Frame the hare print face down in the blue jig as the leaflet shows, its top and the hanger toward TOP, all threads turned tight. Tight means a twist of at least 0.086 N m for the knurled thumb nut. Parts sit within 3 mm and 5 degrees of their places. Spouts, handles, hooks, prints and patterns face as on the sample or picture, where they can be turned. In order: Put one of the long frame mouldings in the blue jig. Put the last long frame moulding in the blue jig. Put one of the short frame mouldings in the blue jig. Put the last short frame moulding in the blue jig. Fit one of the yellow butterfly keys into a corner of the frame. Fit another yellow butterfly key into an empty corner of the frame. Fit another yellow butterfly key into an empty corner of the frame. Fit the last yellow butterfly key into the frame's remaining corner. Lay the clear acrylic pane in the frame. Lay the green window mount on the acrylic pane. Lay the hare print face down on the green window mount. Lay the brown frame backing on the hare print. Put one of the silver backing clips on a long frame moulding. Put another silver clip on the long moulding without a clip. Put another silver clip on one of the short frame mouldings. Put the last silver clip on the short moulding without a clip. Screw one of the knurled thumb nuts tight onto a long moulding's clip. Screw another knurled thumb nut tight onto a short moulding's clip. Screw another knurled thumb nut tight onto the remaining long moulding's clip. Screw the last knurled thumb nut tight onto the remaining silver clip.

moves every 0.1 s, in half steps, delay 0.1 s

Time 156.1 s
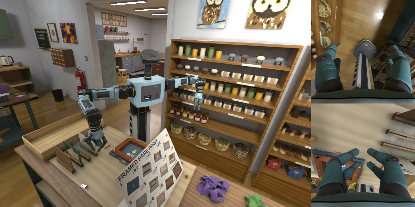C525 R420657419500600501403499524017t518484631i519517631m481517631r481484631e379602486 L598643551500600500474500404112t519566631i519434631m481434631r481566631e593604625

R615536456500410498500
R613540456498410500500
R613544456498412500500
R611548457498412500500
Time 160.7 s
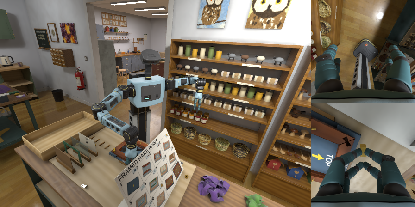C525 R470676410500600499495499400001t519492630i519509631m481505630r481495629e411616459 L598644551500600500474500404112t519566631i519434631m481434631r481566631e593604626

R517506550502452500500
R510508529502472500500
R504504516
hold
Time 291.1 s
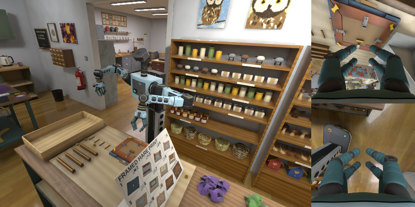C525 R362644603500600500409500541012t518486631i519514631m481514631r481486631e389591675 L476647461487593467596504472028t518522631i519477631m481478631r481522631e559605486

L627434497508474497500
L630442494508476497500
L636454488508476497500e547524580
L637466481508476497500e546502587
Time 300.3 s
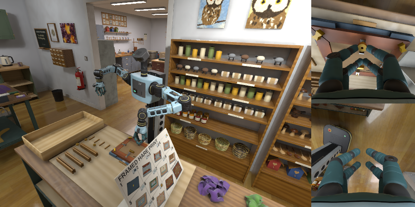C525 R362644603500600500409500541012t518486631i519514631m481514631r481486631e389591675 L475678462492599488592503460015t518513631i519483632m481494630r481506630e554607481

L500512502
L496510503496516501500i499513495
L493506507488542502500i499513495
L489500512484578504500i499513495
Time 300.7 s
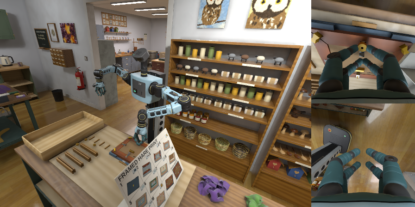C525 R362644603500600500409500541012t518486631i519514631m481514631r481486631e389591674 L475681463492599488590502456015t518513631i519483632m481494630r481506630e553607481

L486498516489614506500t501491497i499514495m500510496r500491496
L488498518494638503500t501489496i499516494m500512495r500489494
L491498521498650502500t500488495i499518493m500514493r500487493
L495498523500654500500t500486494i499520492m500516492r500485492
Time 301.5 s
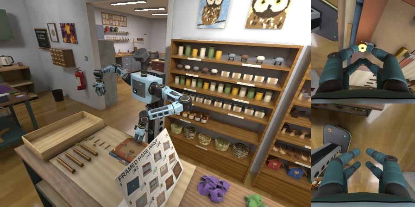C525 R362644603500600500409500541012t518486631i519514631m481514631r481486631e389591675 L473681469481598508462500407014t519513631i519484631m481494630r481505630e555607482

L516498516500658500500i499524489
L520498513500658500500i499524489
Re497502496 L521498507502656500500i499524489e467498476
L523498503500656500500i499524489
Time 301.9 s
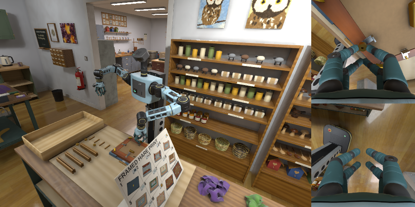C525 R362644603500600500409500541012t518486631i519514631m481514631r481486631e389591675 L475681471494598520404500471014t519513631i519484631m481495630r481505630e551608479

L524496497500656500500
R502500502 L521498493500656500500
L518498487500656500500
L516498484500656500500
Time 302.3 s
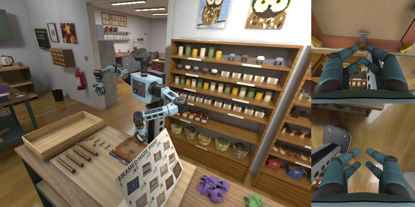C525 R362644603500600500409500541012t518486631i519514631m481514631r481486631e389591675 L479681471511598517417500555014t519513631i519484631m481495630r481505630e546607476

L514498482500656500500
L507498481500656500500
L503498479500656500500e497494496
L497498480500656500500
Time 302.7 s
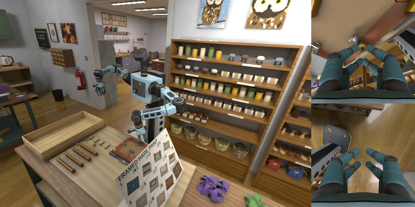C525 R362644603500600500409500541012t518486631i519514631m481514631r481486631e389591675 L481681468520598502490500600014t519513631i519484631m481495630r481505630e544608475

L493498481500656500500
L490498485500656500500
L486498488500656500500
L485498492500644500500
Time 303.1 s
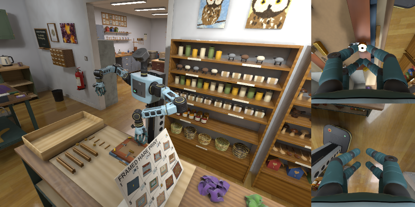C525 R362644603500600500409500541012t518486631i519514631m481514631r481486631e389591675 L480681464516598487562500578014t519513631i519484631m481495630r481505630e545607476

L485498496500624500500
L490498499500590500500
hold
L498498502500522500500
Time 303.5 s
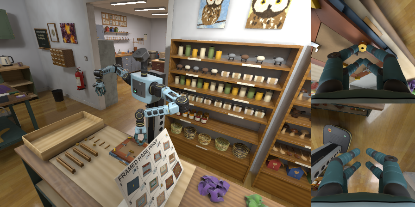C525 R362644603500600500409500541012t518486631i519514631m481514631r481486631e389591675 L477681463503598480599500512014t519513631i519484631m481495630r481505630e549607478

hold
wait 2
Lt500488495i499518492m500515492r500486492
Lt500496499i500506498m500505498r500495498
Lt500501500i500499500m500499500r500501500
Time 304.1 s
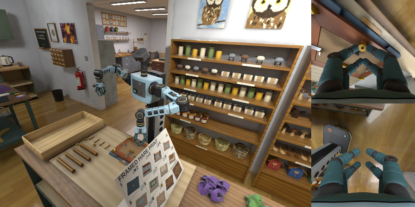C525 R362644603500600500409500541012t518486631i519514631m481514631r481486631e389591675 L477681463502598479600500506014t519513631i519484631m481494630r481505630e550607479

Lt500503500i500497500m500497500r500503500
Lt500505500i500495500m500495500r500505500
L500498502t500506499i500494499m500490500r500510500
Lt500503500i500498500m500490501r500510501
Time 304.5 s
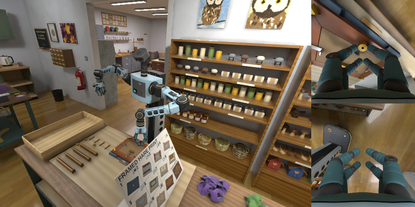C525 R362644603500600500409500541012t518486631i519514631m481514631r481486631e389591675 L477681463502598480600500506022t519518631i519480632m481490630r481509630e550607479

Li500502500
Lt500499500
Lm500498500r500502500
hold
Lr500501500
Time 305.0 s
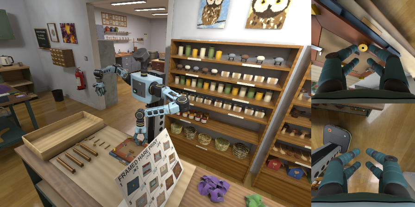C525 R362644603500600500409500541012t518486631i519514631m481514631r481486631e389591675 L477681463502598480600500506023t519520631i519480631m481481631r481518631e550607479

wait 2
L502498502500496500500
L504492501500472500500
L508486503498442500500
L513486504498404500500
L517492510500374500500
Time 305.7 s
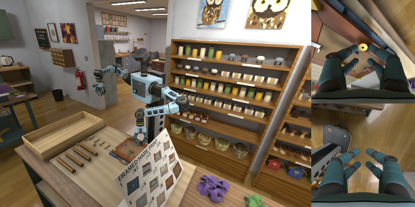C525 R362644603500600500409500541012t518486631i519514631m481514631r481486631e389591675 L477680463504598480598500519023t519520631i519480631m481481631r481519631e549607478

L518498514500356500500
L516500516500346500500e476496483
L511498519498344500500
L507498519498344500500
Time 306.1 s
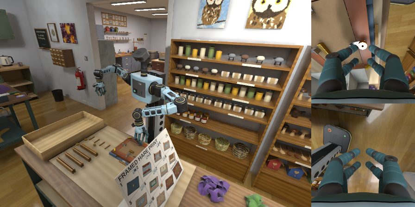C525 R362644603500600500409500541012t518486631i519514631m481514631r481486631e389591675 L480679465517598488559499581023t519520631i519480631m481481631r481519631e546607476

L503498522500344500500
L499500522500344500500
L495498521500344500500
L491500519500344500500
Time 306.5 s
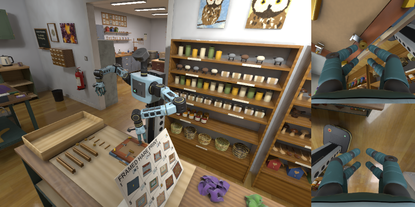C525 R362644603500600500409500541012t518486631i519514631m481514631r481486631e389591675 L481679468520598505475500597023t519520631i519480631m481481631r481519631e544607475

L486500514500344500500
L484500512500344500500
L481498507500344500500
L482498502500344500500
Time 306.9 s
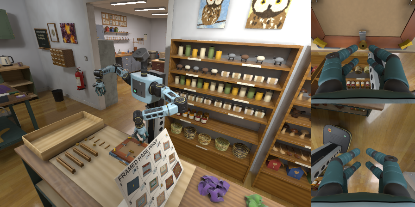C525 R362644603500600500409500541012t518486631i519514631m481514631r481486631e389591675 L478679471509598519409500542023t519520631i519480631m481481631r481519631e547607477

L482498498500344500500
L483500494500344500500
L485500490500344500500
L486500486500344500500
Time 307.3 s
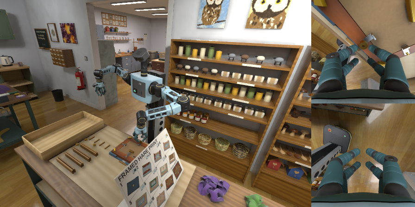C525 R362644603500600500409500541012t518486631i519514631m481514631r481486631e389591675 L475679471491598518410500456023t519519631i519480631m481481631r481519631e552607480

L490498483500342502500
L494498483500342502500
L500498482500344502500
L504500481500344500500
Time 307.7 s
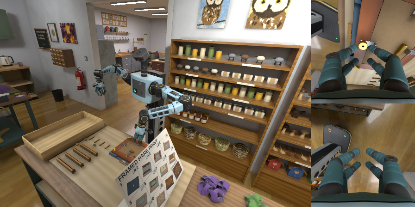C525 R362644603500600500409500541012t518486631i519514631m481514631r481486631e389591675 L472679468480598505477500403023t519519631i519480631m481481631r481519631e556606483

L508502483500344500500
L510504485500346500500
L513506488498364500500
L513508492498390500500
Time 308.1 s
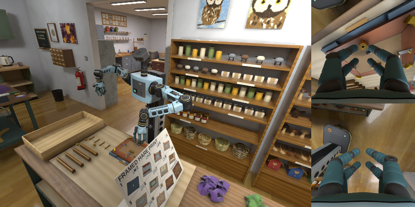C525 R362644603500600500409500541012t518486631i519514631m481514631r481486631e389591674 L473679465484598488560500420023t519519631i519480631m481481631r481519631e555606483

L510506497498430500500
hold
hold
hold
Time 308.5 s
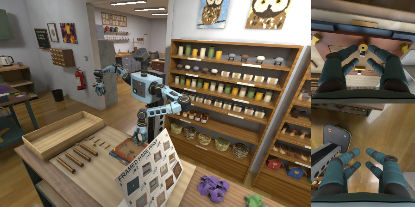C525 R362644603500600500409500541012t518486631i519514631m481514631r481486631e389591675 L475680463492598481591500458023t519519631i519480631m481481631r481519631e553607481

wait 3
L504500499
hold
hold
L502498502
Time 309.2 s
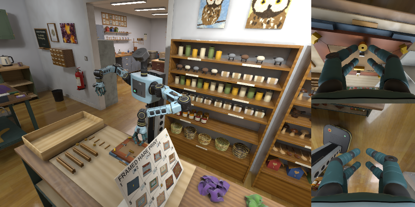C525 R362644603500600500409500541012t518486631i519514631m481514631r481486631e389591675 L475681463492598481591500459023t519519631i519480631m481481631r481519631e553607481

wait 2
L500502502t500495500i500505500m500504500r500496500
L498506502500504502500
L494506503502526502500t500499500i500503499m500502500r500498500
L493504505502556502500t500497498i500508496m500507497r500493497
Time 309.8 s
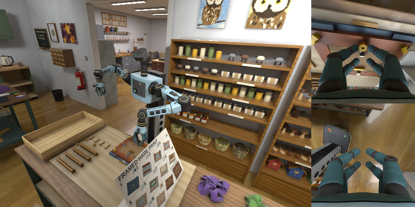C525 R362644603500600500409500541012t518486631i519514631m481514631r481486631e389591675 L475681463492598481591500459018t519517631i519483632m481484631r481516631e553607481

L489502510500596500500t500491496i500515493m500513494r500487494
L490500514500626500500t500488495i500517493m500516493r500484493
L490498517500646500500t500487495i500519492m500515493r500485493
L493498519500654500500
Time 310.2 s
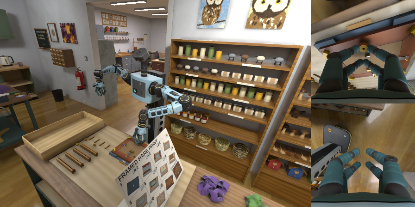C525 R362644603500600500409500541012t518486631i519514631m481514631r481486631e389591675 L473681465483598489557500418014t519516630i519485630m481494627r481506627e555606482

L497498521500656502500t500486495i500520492m500511495r500489495
L501498522500658502500i500519492r500490496
L507498521500658502500t500487495m500509496r500491496
L511500521500658500500t500489496i500518492r500492496
